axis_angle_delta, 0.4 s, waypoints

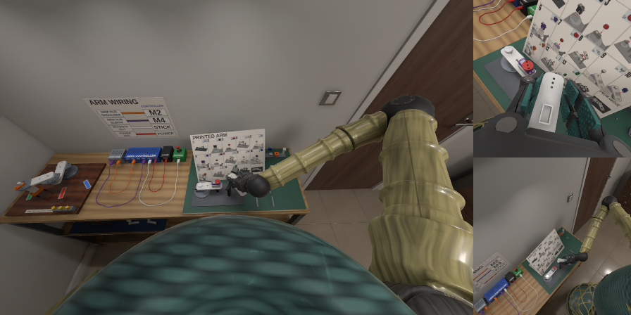R 523 40 188, 52 42 -74, 63 -78 0, 43. Head 4 52. Camera 125 5 883, 61 4 -79, 7 -100 0

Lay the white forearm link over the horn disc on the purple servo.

position: 0.2 3.9 0.5; rotation: 0.02 0.01 1.00 17.7; gripper: 3.3
head: 0.1 0.0
